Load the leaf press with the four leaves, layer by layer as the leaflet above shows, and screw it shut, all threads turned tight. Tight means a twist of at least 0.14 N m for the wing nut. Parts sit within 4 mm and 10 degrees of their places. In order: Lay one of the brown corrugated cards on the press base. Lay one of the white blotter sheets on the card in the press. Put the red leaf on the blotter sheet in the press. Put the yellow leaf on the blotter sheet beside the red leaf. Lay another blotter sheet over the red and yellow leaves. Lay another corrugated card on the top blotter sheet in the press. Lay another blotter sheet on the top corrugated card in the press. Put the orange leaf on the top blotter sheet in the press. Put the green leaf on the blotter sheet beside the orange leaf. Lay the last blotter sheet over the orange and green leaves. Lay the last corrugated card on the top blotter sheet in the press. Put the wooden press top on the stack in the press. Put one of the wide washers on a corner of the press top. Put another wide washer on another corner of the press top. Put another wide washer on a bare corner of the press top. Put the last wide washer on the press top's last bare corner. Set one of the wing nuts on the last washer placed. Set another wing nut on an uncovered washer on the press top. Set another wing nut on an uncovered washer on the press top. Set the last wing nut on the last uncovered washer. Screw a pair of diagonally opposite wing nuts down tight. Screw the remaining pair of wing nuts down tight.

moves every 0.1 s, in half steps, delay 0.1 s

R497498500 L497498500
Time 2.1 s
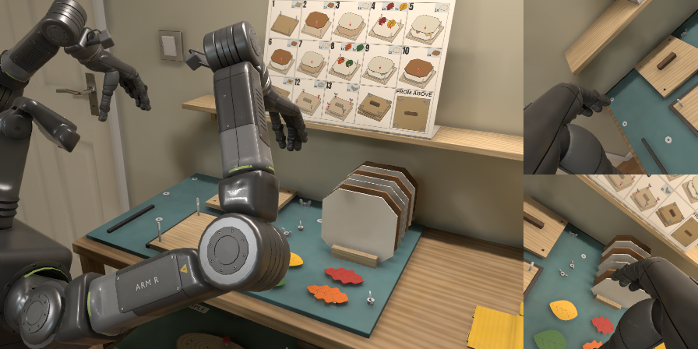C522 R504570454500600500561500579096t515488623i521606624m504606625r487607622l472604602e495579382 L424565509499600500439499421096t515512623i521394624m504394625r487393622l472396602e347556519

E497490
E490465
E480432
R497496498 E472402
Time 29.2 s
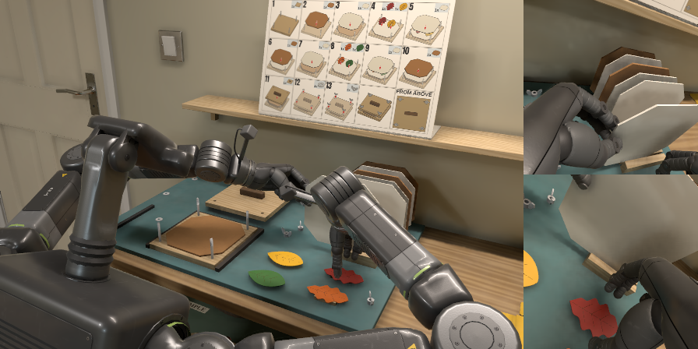C522 R542628452500600499549500587058t515510625i523583625m507583625r490540566l479539560e564601362 L522607486573555459451500413000t515458624i523447625m505447625r490460560l479460554e398595498

L405470551497500502500e410502507
L405464551493500504500t502481492m500510495r500499497l500499498e414504502
L407460548488500507500e425498497
L415462536479500512500
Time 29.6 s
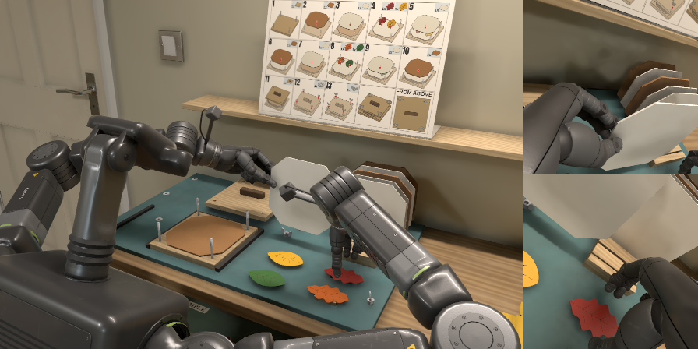C522 R542627452500600500549500587058t515510625i523583625m507583625r490540566l479539560e564601362 L502600496572555456451494413000t515458624i523446625m506447625r491459557l479459552e379595499

L424466524473500517500i498510496r499499499l500499499
L435476507464498525500
L443484493458498531500
L446490485453498535500r500498499
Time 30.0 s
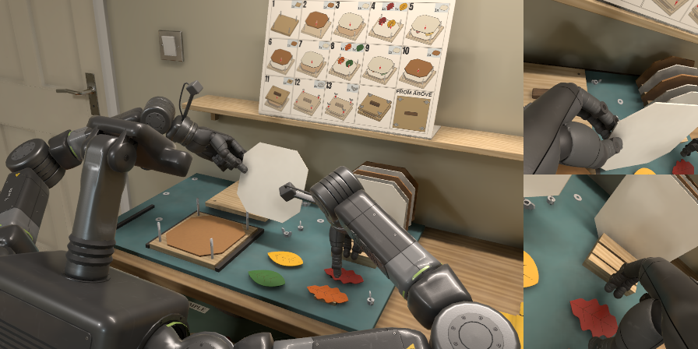C522 R542627452500600500549500587058t515510625i523583625m507583625r490540566l479539560e564601362 L488595498563553444456466417000t515458624i523446625m506447625r490458556l478458551e373593498

L447494484453498535500
L448496486453498535500e508486498
L448502490455498534500e509490500
L451510498457496533500e508494502
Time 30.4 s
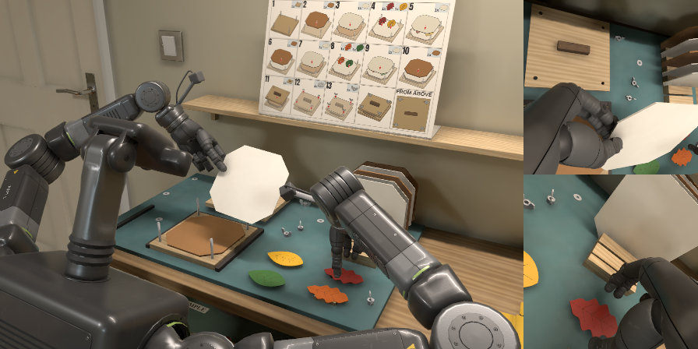C522 R542627452500600500549500587058t515510625i523583625m507583625r490540566l479539560e564601362 L477594495552546428470431434000t515458624i523446625m506447625r490457556l478458551e374590497

L451520507460494534500e508502502
L452526513462492535500e509506504
L453528515464492534500e510512506
L454530517464492534500e510514506
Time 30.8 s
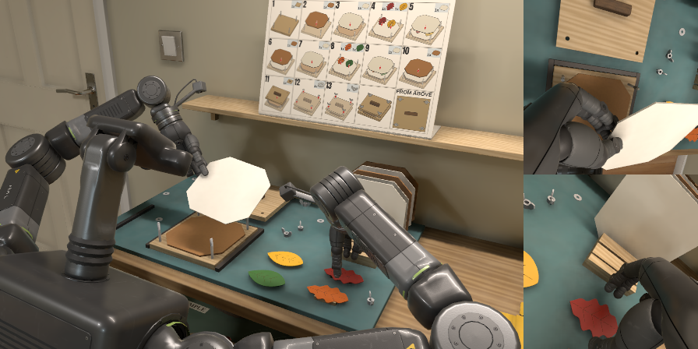C522 R542628452500600500549500587058t515510625i523583625m507583625r490540566l479539560e564601362 L466599497546536419493410456000t515458624i523446625m506447625r490457556l478458551e374591497

L454530517463492532500e510510506
L454530517467492530500
L458526515470494528500
L466518510476496523500
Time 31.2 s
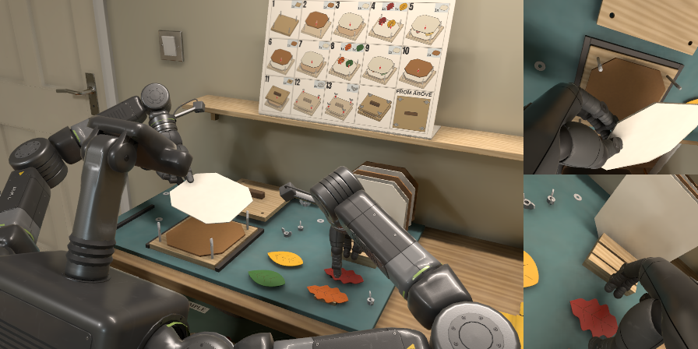C522 R542627452500600500549500587058t515510625i523583625m507583625r490540566l479539560e564601362 L457605500544525414515403480000t515458624i523446625m506447625r490457556l478458551e375594498

L480512505484498516500
L489506501
hold
hold
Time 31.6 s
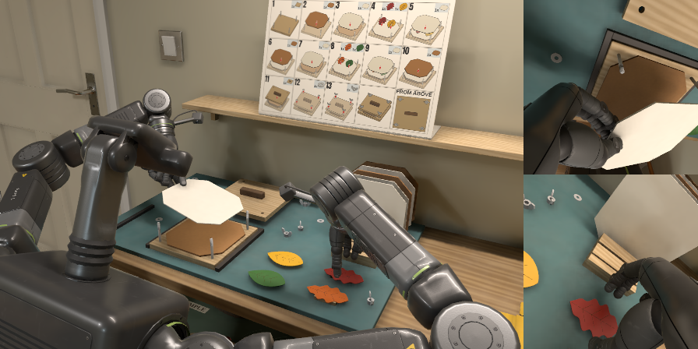C522 R542627452500600500549500587058t515510625i523583625m507583625r490540566l479539560e564601362 L454607501543522413522403487000t515458624i523446625m506447625r490457556l478458551e376595499

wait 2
L497510502503498498500
L494526506507498496500
R500502500 L494544506507498496500
R500510500 L495554503505498497500
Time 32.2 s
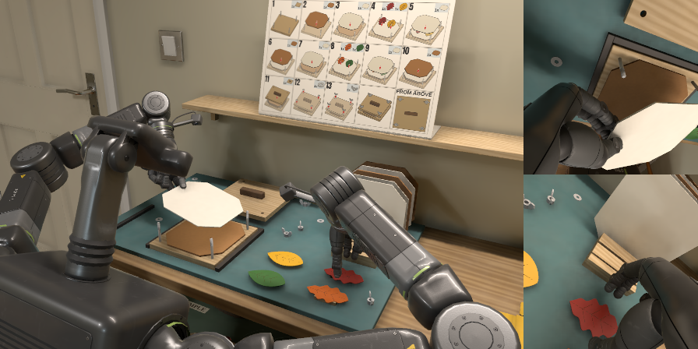C522 R542627452500600500549500587058t515510625i523583625m507583625r490540566l479539560e564601362 L454611502544524414521403484000t515458624i523446625m506447625r490457556l478458551e373597499

R502518499 L497552502
R500520500 L497542499502500499500
R499520498501500502500 L499528498
R499518498 L499516498e500500500
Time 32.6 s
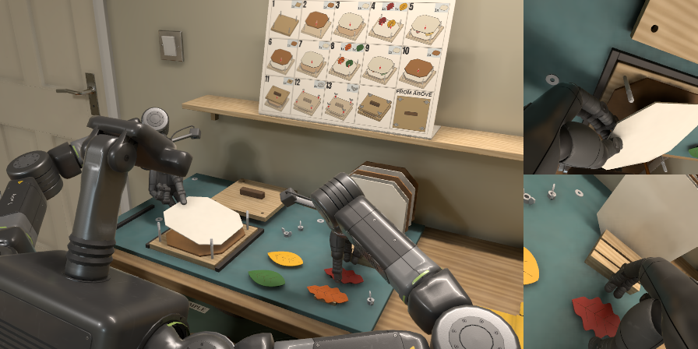C522 R542631452500600500549500587058t515510625i523583625m507583625r490540566l479539560e564603361 L454621503545525414520404483000t515458624i523446625m506447625r490457556l478458551e370602499

R501512497 Le502496499
R499508498
hold
hold
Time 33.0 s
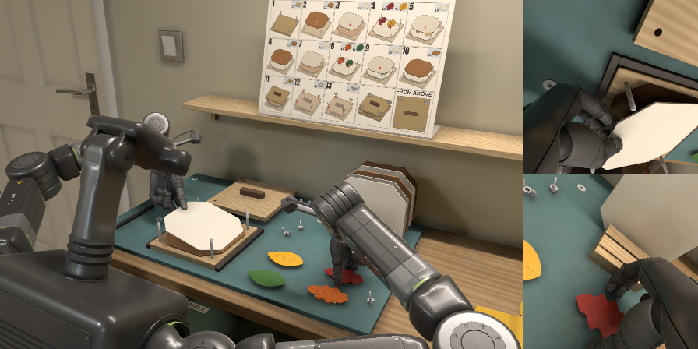C522 R542634452500600500549500587058t515510625i523583625m507583625r490540566l479539560e564604360 L454623503545525414520404483000t515458624i523446625m506447625r490457556l478458551e370601499

L499498498
hold
Rm499501500
hold
Rt500502500i500497500m500497500 Lt500486495i499507497m500507497
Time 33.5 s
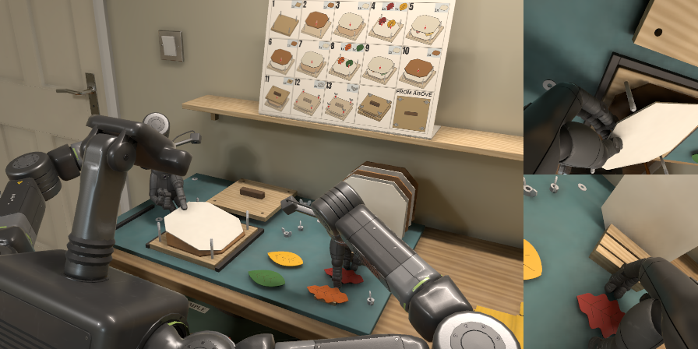C522 R542634452500600500549500587058t515510625i523583625m506584625r490540566l479539560e564604360 L454623503545525414520404483000t515458624i523446625m506447625r490457556l478458551e370601499

R499498498500502500500t500504500i500495500m500495500 Lt500495498i500503499m500502499
R499496498t500504500i500495500m500495500 L499498498503500501500t500501500i500499500m500499500
Rt500504500i500495500m500495500 L500498496510502506500t500501500i499498500
R500496500500498500500t500504500i500495500m500495500 L502496495520502512500t500501500i499498500m500498500
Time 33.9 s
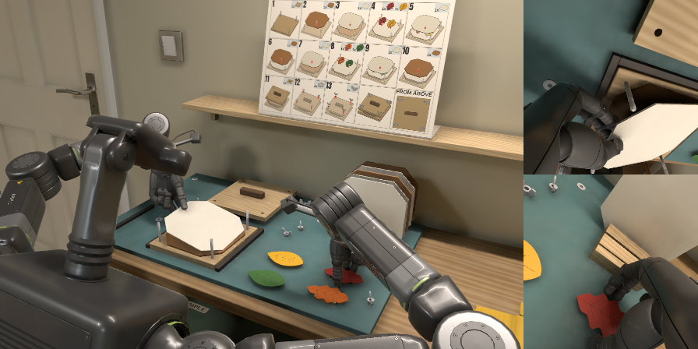C522 R542634452500600500550500587049t515514625i523577625m506578625r490540566l479539560e564604360 L454623503544528415522404480000t515460624i523445625m506445626r490457556l478458551e370601499

Rt500499500i500495500m501500500 L502496492529502516500t500502500i500498500m500498500
R499498498t500501500i500499500m500499500r500500499 L502498492533504518500t500506500i500495500m500494500r500501501l500501501
Ri500501500l500500499 L502498492536504519500t500511500i501489500m500489500r500501502l500500503
L501498493536504519500t500515500i501485500m500485500r500502506l500501503
